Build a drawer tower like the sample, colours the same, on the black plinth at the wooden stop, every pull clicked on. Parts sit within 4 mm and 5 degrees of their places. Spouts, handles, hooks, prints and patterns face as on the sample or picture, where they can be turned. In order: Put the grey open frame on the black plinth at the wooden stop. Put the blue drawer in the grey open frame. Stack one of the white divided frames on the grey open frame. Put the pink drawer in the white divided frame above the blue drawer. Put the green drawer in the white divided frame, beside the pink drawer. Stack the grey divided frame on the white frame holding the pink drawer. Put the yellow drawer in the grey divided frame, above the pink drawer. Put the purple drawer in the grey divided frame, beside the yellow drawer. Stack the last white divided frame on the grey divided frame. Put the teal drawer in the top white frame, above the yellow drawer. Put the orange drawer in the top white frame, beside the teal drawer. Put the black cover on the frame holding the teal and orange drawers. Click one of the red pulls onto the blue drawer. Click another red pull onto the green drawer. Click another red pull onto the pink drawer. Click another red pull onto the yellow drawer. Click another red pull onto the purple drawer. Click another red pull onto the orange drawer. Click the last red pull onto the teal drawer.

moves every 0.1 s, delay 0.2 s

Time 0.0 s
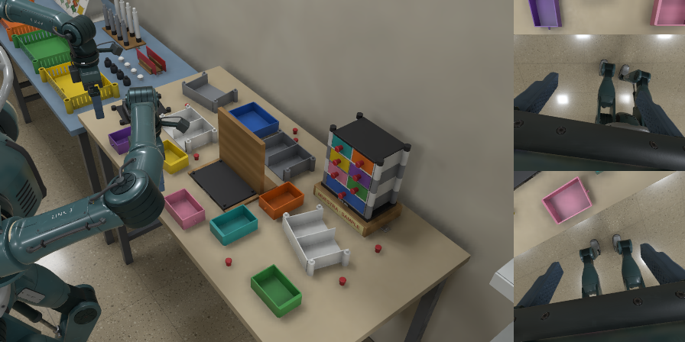C541 R437711488500600501540501408110e446658413 L391696540500600499540500408110e323638570

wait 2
L499500502500499500500
L499499505500497499500
L498498508499495499500
L497498510499493498500e489503501
L496498513499491498500e486504501
L495497515498489498500e484507502
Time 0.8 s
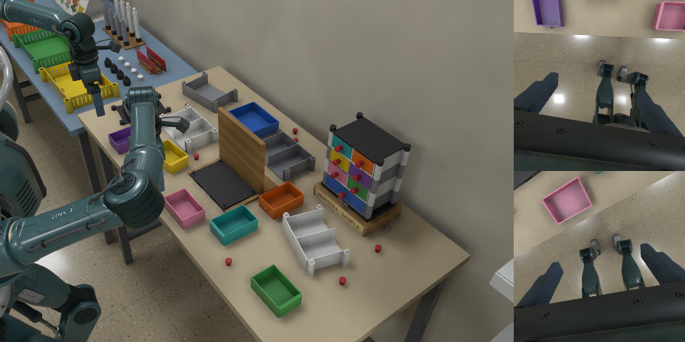C541 R437711488500600501540501408110e446658413 L391696543501600498545498411110e321639571

L494497517497487497500e482509503
L493498519496486497500e481511504
L492500520496485497500e481514504
L491502520495485497500e480517504
L491503520494484497500e480519504
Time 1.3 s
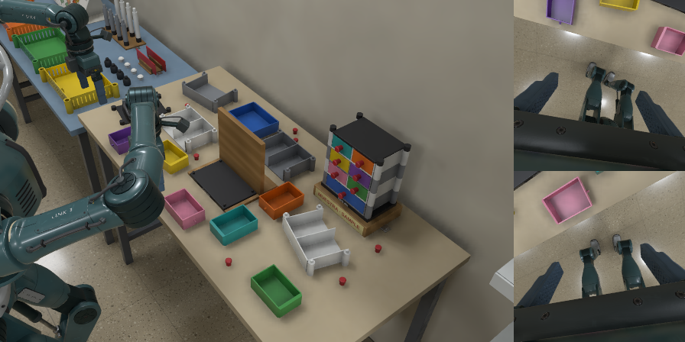C541 R437711488500600501540501408110e446657413 L388695552507600494564491424110e312644572

L491504519493483497500e481522505
L492507517491483497500e484526506
L493510515490484498500e485528506
L495512513490485499500e489528506
L498514510489485499500
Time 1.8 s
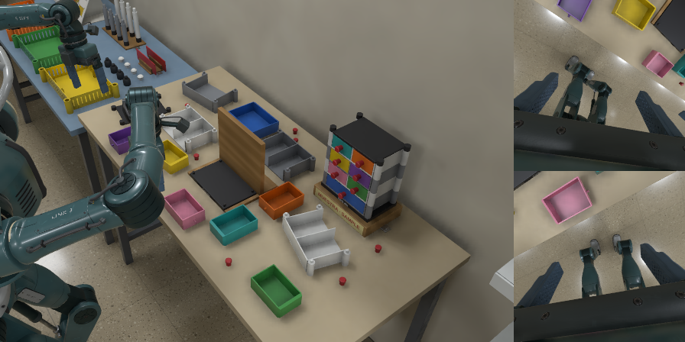C541 R437711488500600501540501408110e446658413 L383697562517597483583477450110e301656575

L501516506488486500500e497533508
L504518502488488501500e502533508
L508518498488490502500e506532508
L512517494489492502500e512531509
L515516491490493503500e516530508
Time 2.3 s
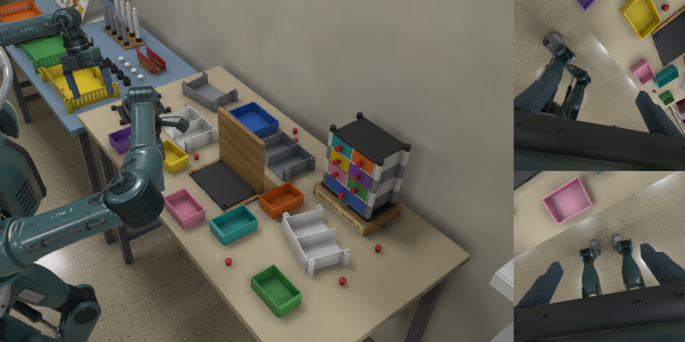C541 R437711488500600501540501408110e446658413 L384706565523592467593469479110e298673579

Re500500500 L517514489491495504500e520524508
L519511486492496504500e523518507
L522509483494496505500e528514508
L522508484496497506500e529509507
L520505485498498505500e527504505
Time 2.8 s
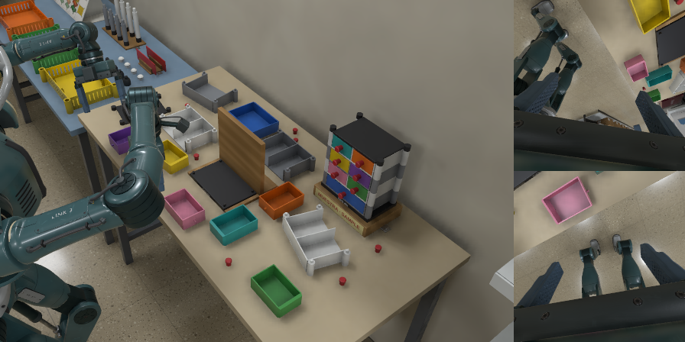C541 R437711488500600501540501408110e446658413 L393713559522586454596473494110e307687583

L519502484500498505500e527501504
L519501485501498506500e529497503
L518501486503498506500e528493502
L516500488504497506500e524487502
Re500502500 L515499489506497506500e524484500
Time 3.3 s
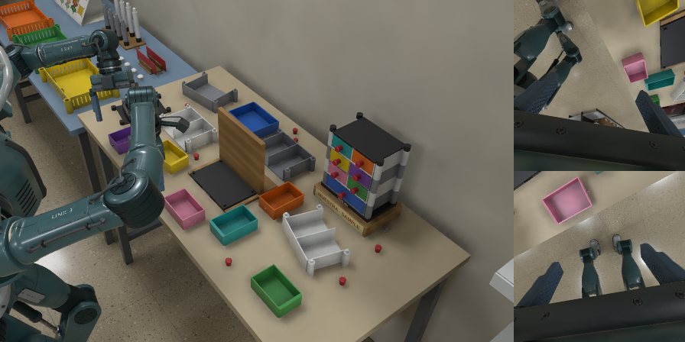C541 R437711488500600501540501408110e446658413 L404715551513588454599484498110e323689586

L514497491507497505500e522482498
L512497494508497505500e520482498
L511496497509496505500e518480497
L510496498509495504500e516479496
L508495500509495504500e514478495
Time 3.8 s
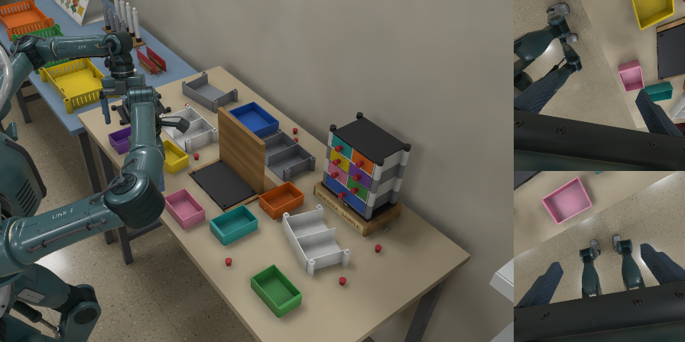C541 R437711488500600501540501408110e446658413 L411714546506594466600495503110e336681586

L506494502509495503500e510478495
L505494504509495502500e509479494
L505494505509495502500e508480494
L504494506509495502500e507481494
L503494506508495502500e505483494
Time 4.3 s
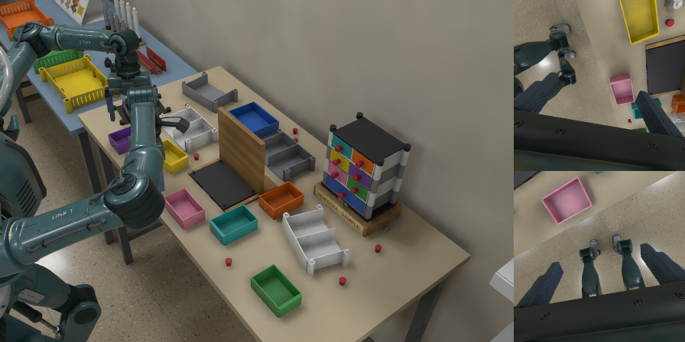C541 R437711488500600501540501408110e446658413 L415711547502599483599500512110e343669583

L502495506507496501500e503484494
L502495506506496501500e502487495
L501495505505497500500e502490496
L501497504503498500500e502493497
L501498503502498500500
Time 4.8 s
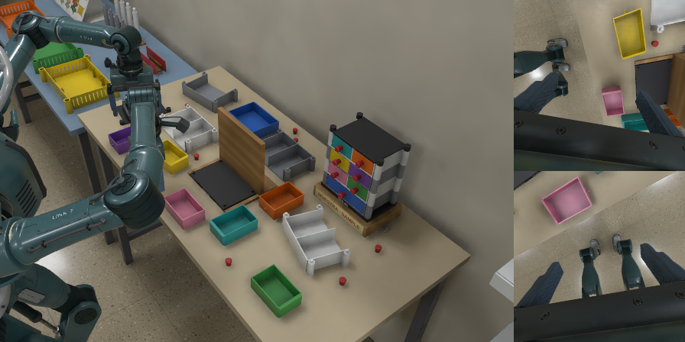C541 R437711488500600501540501408110e446658413 L416708551500600497598501521110e346660580

hold
L500499500501500500500
hold
hold
R500493500
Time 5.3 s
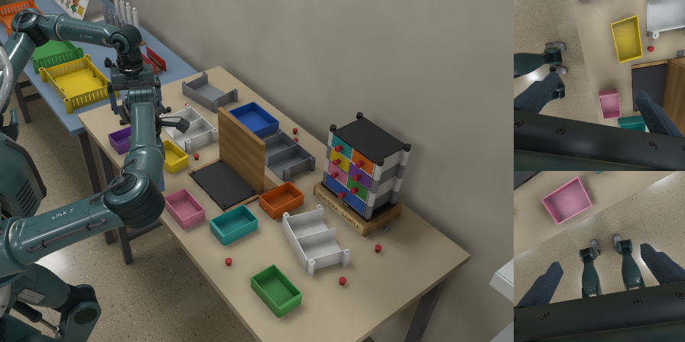C541 R437711488500600501540501408110e446658413 L416707551500600500597500523110e346658579

R500485500
R500482500
R500484500
R500490500
hold
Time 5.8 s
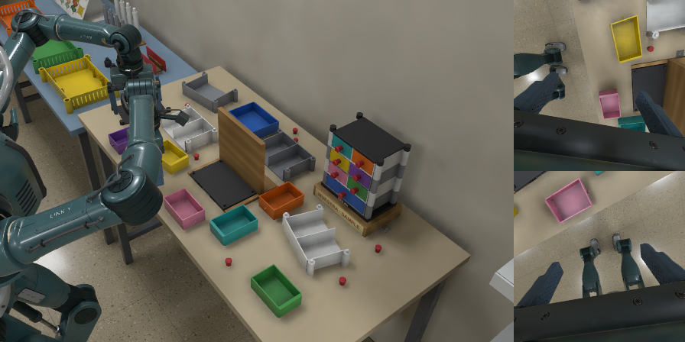C541 R437705488500600501540501408110e445656413 L416707551500600500597500523110e346658579

hold
hold
B502501501
B510503504
B521507509
B531510514
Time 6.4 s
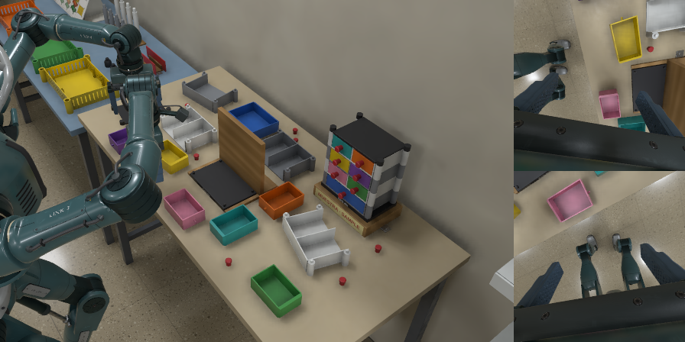C541 R437703489500600501540501408110e445655414 L417707552500600500597500523110e347658579

B540514518
B548516522
B554519524
B558520526
B561521527
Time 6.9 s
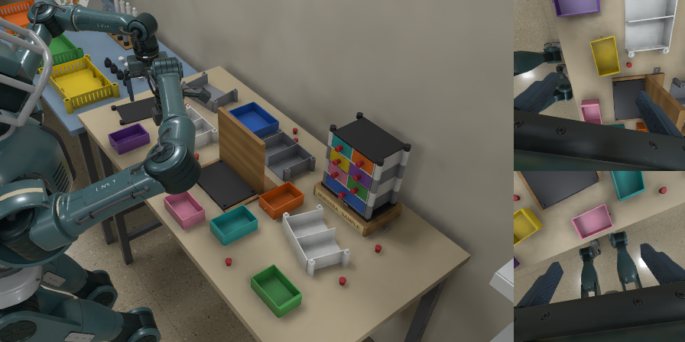C541 R450703510500600501546501411110e461655433 L426707572500600500596500529110e353658592

B562521528
B560521527
R499500500 B557520526
B552518524
B545516521
